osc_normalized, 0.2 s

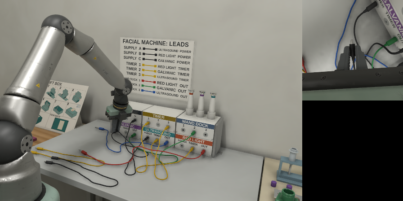R 584 92 82, 12 28 -95, 92 -39 1, 11. Base. Camera -280 -630 509, 82 51 -25, 53 -84 4

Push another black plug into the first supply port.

[0.032, 0.056, 0.033, 0.001, 0.002, -0.213, 1.00, 0.000, 0.000, 0.000]
